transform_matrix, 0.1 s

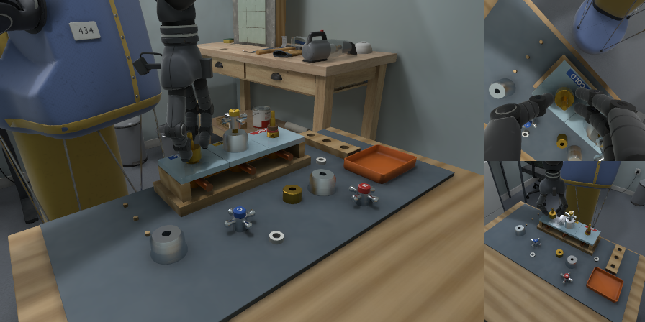R 558 -162 936, 0 0 -100, -34 94 0, 37, tips 0 -30 176, 15 29 178, -15 29 178. Camera 941 -592 1165, -48 76 -43, 85 52 -3
matrix: -0.942 -0.336 -0.004 0.558 -0.336 0.942 0.000 -0.162 0.003 0.002 -1.000 0.936; gripper: 0.037; thumb: 0.000 -0.030 0.176; index: 0.015 0.029 0.178; middle: -0.015 0.029 0.178

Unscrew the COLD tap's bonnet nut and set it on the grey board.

matrix: -0.996 0.093 -0.004 0.556 0.093 0.996 0.003 -0.163 0.004 0.002 -1.000 0.936; thumb: 0.000 -0.030 0.177; index: 0.015 0.029 0.177
